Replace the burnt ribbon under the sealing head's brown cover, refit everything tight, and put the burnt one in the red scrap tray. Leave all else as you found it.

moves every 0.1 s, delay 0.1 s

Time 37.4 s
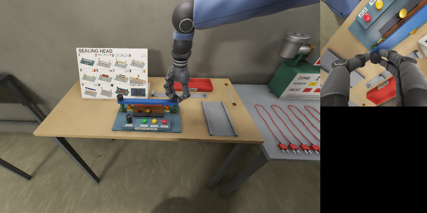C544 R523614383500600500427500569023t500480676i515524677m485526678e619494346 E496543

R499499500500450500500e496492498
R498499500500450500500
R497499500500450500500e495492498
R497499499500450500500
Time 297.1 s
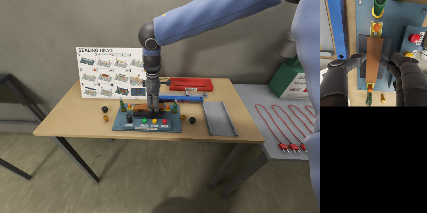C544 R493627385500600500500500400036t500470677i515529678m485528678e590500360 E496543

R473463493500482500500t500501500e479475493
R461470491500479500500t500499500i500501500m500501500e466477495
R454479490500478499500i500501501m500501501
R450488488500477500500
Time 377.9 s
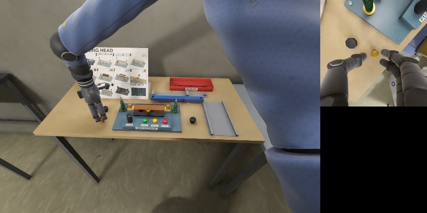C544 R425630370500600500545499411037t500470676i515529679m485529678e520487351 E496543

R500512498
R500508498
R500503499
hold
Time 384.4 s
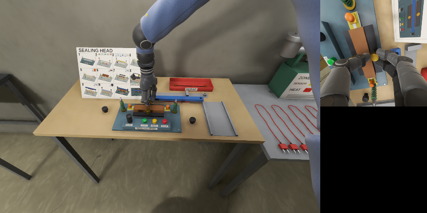C544 R486629394500600500533500595013t500481676i515516677m485516678e561472348 E496543

hold
hold
hold
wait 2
R497499499500504500500e508511508
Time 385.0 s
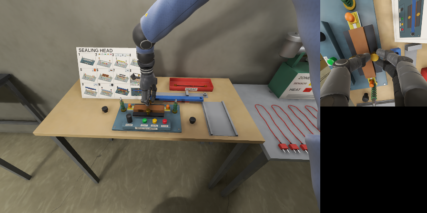C544 R486629394500600500532500595013t500481676i515516677m485516677e561472348 E496543

R496498498500511500500e517521514
R496498499500520500500e526531520
R496498499500530500500e523530518
R496498499500540500500e516524513
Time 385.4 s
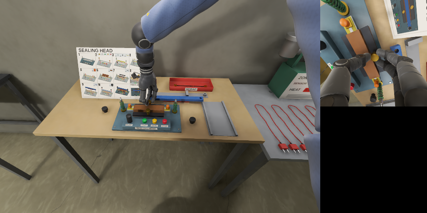C544 R486629394500600500551500586013t500482676i515516677m485517678e567479352 E496543

R496498500500547500500e511520511
R496498500500550500500e510520510
R496498500500551500500e510520510
R497498500500552500500t500507497m500489496e509520509
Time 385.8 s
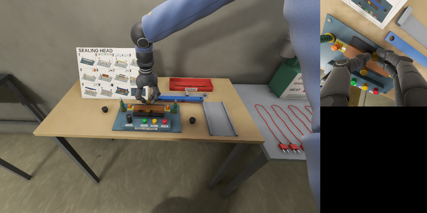C544 R485629394500600500594500535013t500483676i515517678m485518678e573487357 E496543

R497498501500552500500
R497498500500552500500
R497498500500551500500
R498498500500551499500i500491497e506519508
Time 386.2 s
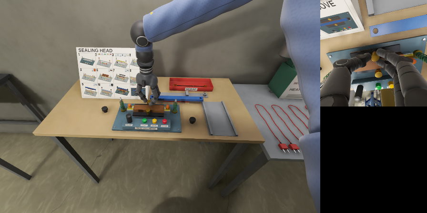C544 R485629395500600500592500462013t500483675i515517678m485518678e578494360 E496543

R498498500500552499500
R498498500501552500500e507516506
R498498500501549500500
R498498499500546500500e502508503
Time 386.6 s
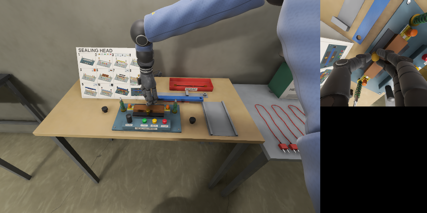C544 R486629395500600500543500410013t500482675i515517678m485518678e581501362 E496543

R497498500500547500500
R497498500500550500500e504512504
R498498499500551500500
R498498499500551500500
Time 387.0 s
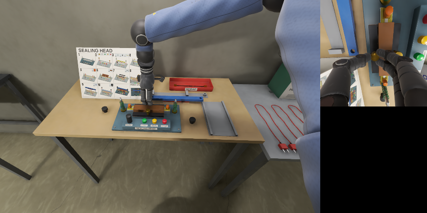C544 R486629395500600500475500403013t500482676i515516678m485517678e583505364 E496543

R498498500501552500500e506515504
R498498499501552500500
R497497499500551500500
R497497500500551500500e505515504
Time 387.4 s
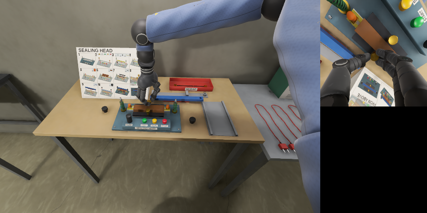C544 R487629395500600500416500445013t500481676i515515677m485516677e585511365 E496543

R498497500500550500500t500510496i500494497m500493497
R498497499501550500500e504512503
R498498499501550500500
R498497499500549500500
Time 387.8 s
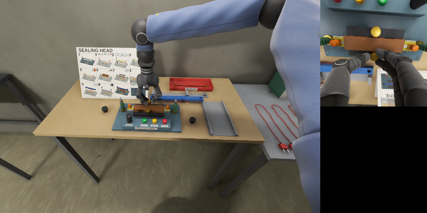C544 R487629394500600500401500514013t500480676i515515677m485515677e587516367 E496543

R497497499500549500500e503513503
R497498498500548500500e501508502
R497497498500542500500i500495499e497490498
R497497498500535500500e494474494
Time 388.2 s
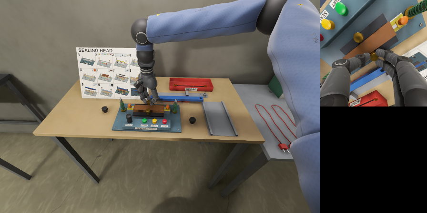C544 R487629394500600499433501574013t500480676i515515677m485515677e588521368 E496543

R497497498501525500500e493471493
R497497498501516500500
R498498499500508501500e498497499
R498498499
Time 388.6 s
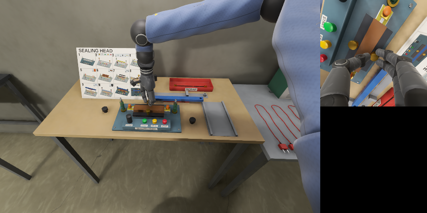C544 R486629394501600500460500591013t500480676i515515678m485516677e586512366 E496543

hold
hold
R499499499
hold
hold
hold
R499499499
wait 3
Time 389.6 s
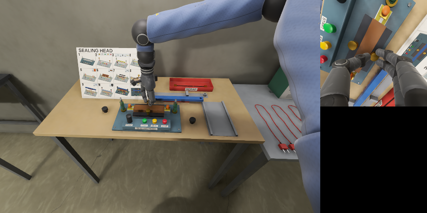C544 R487629394500600500460500592013t500480676i515515678m485516677e586511365 E496543

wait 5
R498498499500498500500t500506498i500497499m500496499
R498498499500495499500t500501500i500499500m500499500
R498498499500488499500t500499500i500501500m500501500
R498498499500479500500t500497500i500503500m500503500
R499498499500466500500i500503500m500503500e498493498
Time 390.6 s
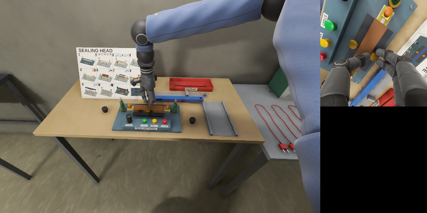C544 R486629394500600500453500588015t500479676i515515678m485517678e585511365 E496543

R500498500501455500500e496487496
R500498500501450500500
R500499500500449500500e495487496
R500499501500448500500
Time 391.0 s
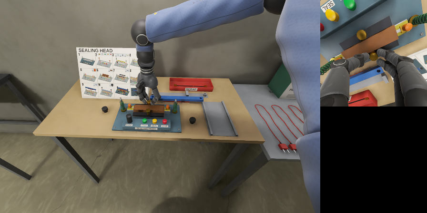C544 R487629394500600500412500547020t500477676i515518678m485519678e584506364 E496543

R499499501500449500500e493486496
R499499500500449500500
R498498500500449500500t500501500i500502500m500501500e492486495
R498499500500449500500
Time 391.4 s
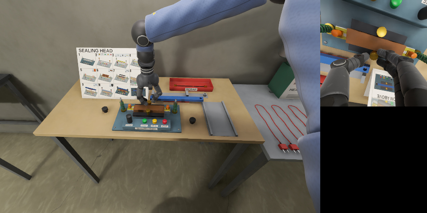C544 R487629395500600500403500474020t500477676i515519678m485520678e581499362 E496543

R498498500500449500500e490485494
R498498500500449500500
R498498499501449500500e489485494
R498499499500449500500
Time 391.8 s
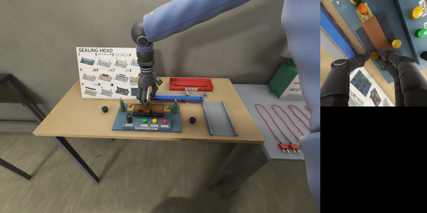C544 R486628395500600500447500415021t500478676i515521678m485520678e577492359 E496543

R498498499500449500500e488485494
R498499499500450501500i500499499
R498499499500450501500e487485493
R498499498500449500500
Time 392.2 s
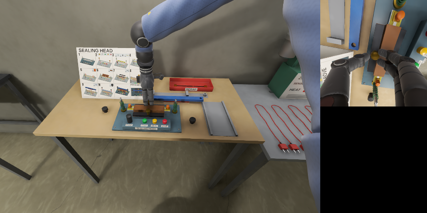C544 R486629395500600500518500402021t500478676i515522678m485520678e572486356 E496543

R498498498501447500500i500498499
R498498498501447500500e485485491
R499498498500447501500i500497499
R498498497500447501500e483485490
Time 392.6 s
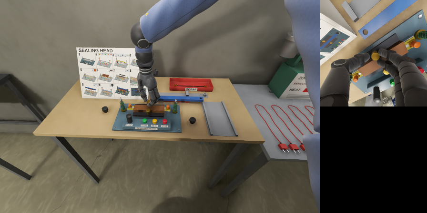C544 R485629395500600500581500441021t500478676i515522678m485520678e566478352 E496543

R499499497500446500500
R499499497500446500500i500497500
R499499498500446500500e481487490
R500499498500446501500
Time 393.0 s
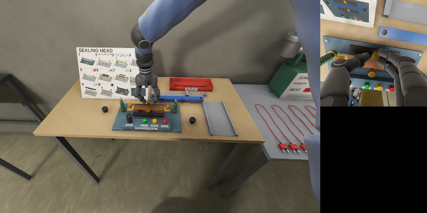C544 R485628394500600500599500515021t500478676i515521678m485521678e559471348 E496543

R500498498500446500500i500497499m500500499
R500498498500449500500
R500499498500458500500e502502502
R500499499500467501500i500499500e520513512
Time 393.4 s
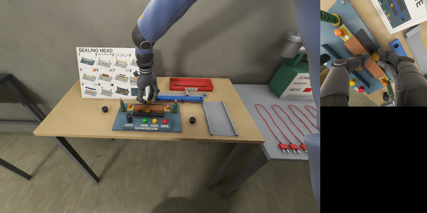C544 R485628394500600500561500580020t500478676i515519677m485521677e551465342 E496543

R501499499500478501500i500501501e523517515
R500499499500486500500i500501500m500499500e515514511
hold
Ri500502500
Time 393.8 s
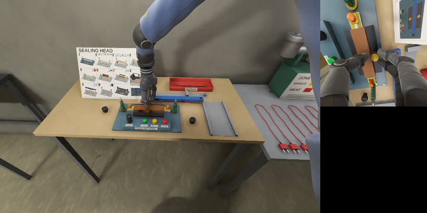C544 R486628394500600500528500596020t500478676i515519678m485521677e558470346 E496543

Rm500500501
R499498499
Rt500504501i500496501m500501501
R499499499500501500500m500501500e506507506
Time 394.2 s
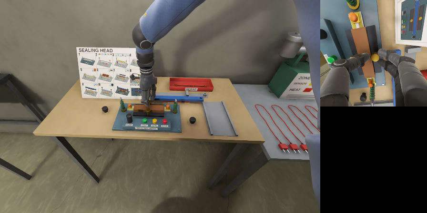C544 R486628394500600500527500596021t500478676i515521678m485522678e559470347 E496543

R499499499500502500500t500504500i500495500e510511509
R499499499500504500500t500506500i500494500e511513510
R499499499500509500500t500503500i500499500e513516511
R498499499500518500500t500504498i500497498m500497499e520524515
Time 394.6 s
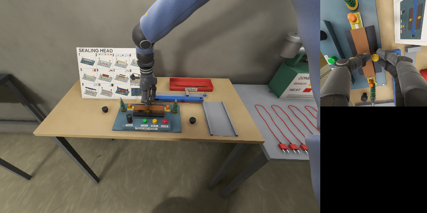C544 R486628394500600500530500595016t500482677i515517679m485523678e562473349 E496543

R498499500500528500500t500508496i500493497m500493498e520526516
R499499500500540499500t500510495i500491496m500490497
R498498500500548499500m500492498
R498498499500552499500t500510496m500492498
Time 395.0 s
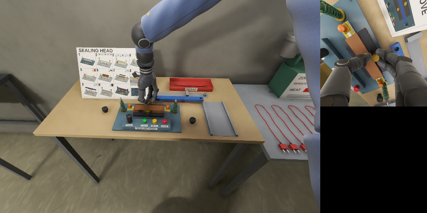C544 R485629394500600500565501576012t500483676i515515678m485521678e569481354 E496543

R499498499500553500500
R499498499500553500500t500510496m500491497e510519509
R499498499500553499500i500492497
R498498499500552499500
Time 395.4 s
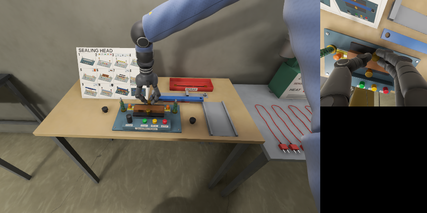C544 R485629394500600500599500511012t500484676i515515678m485521678e575489357 E496543

R498498498500552500500
R498498498500553500500e508518507
R498498498500553500500
R497498498500552500500
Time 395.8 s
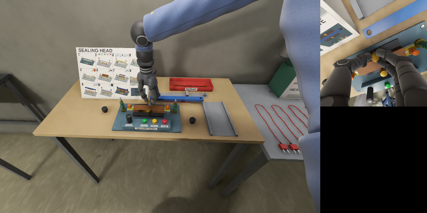C544 R486628395500600500579500439012t500484676i515515678m485521678e579496360 E496543

R497498498500550500500e506517507
R497498497500547500500e501509504
R496497498500545500500e500507503
R496497498500546500500e503510503
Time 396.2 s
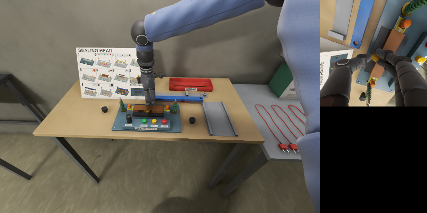C544 R486629395500600500518500402012t500484676i515515678m485521678e581502362 E496543

R496497498500548500500e505514505
R496497498500549501500e505516505
R495498499500550501500e506516505
R495497499500550500500e504516505
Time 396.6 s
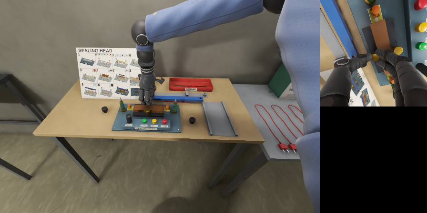C544 R487629395500600500451500413012t500484676i515515678m485520677e584506364 E496543

R495497499500550500500e503516505
R495497500501550500500e504515504
R495497500501550501500e505513503
R495497500500550501500
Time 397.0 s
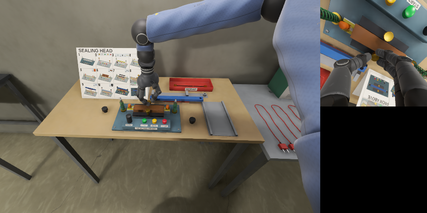C544 R487629394501600500405501468012t500483676i515514677m485519677e586512366 E496543

R496497501500551501500i500495498m500494498
R496497501500551500500e502515504
R496497501501550500500e501511503
R496497501501548500500e499507502
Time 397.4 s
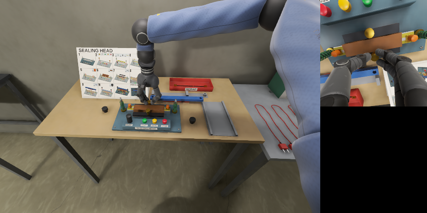C544 R487629394500600499408501539012t500482677i515514677m485519677e588518367 E496543

R497497500501542500500e497488497
R497498500500534500500e493471493
R497497500500523500500e493472493
R498497501501514501500
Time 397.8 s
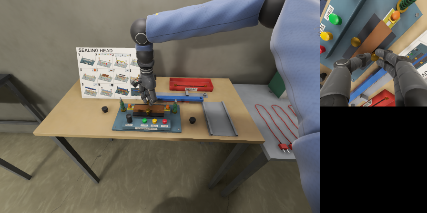C544 R486629393501600499447501585012t500482677i515513677m485519677e586514366 E496543

R498498501501507501500
Re500498499
hold
hold
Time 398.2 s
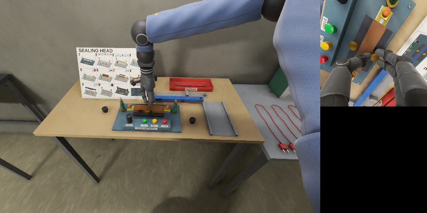C544 R486629393500600500460500592012t500482677i515513677m485519677e586511365 E496543

R499499499500500500500
hold
hold
hold
